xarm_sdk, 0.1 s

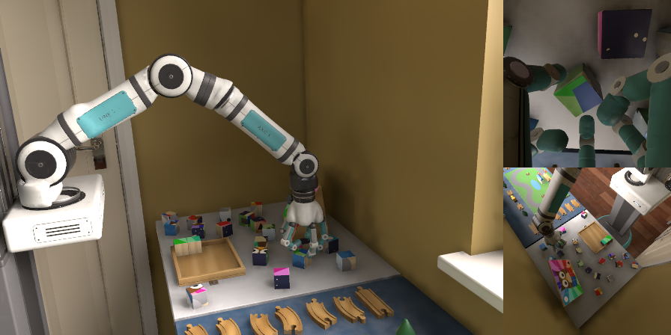R 689 -54 48, 0 0 -100, 63 -77 0, 45, tips 0 -48 146, 26 -8 108, 13 18 147, -13 17 146, -25 -8 108. Base. Camera 258 -1185 631, 24 93 -27, 96 -26 -6
arm.set_servo_cartesian([689.2, -54.2, 48.4, -180.0, -0.2, 39.3])
arm.set_gripper_position(241)
arm.move_thumb(0.0, -47.5, 146.3)
arm.move_index(25.9, -8.2, 108.3)
arm.move_middle(12.6, 17.8, 146.8)
arm.move_ring(-13.0, 17.4, 146.1)
arm.move_little(-25.4, -8.2, 108.3)
base.move(0.0, 0.0, 0.0)

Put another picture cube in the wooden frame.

arm.set_servo_cartesian([689.3, -54.4, 41.3, -180.0, -0.3, 39.3])
arm.set_gripper_position(242)
arm.move_thumb(0.0, -47.6, 146.4)
arm.move_index(26.0, -8.2, 108.3)
arm.move_middle(12.7, 17.7, 146.9)
arm.move_ring(-13.0, 17.6, 146.1)
arm.move_little(-25.5, -8.2, 108.2)
base.move(-0.1, -0.2, 0.0)
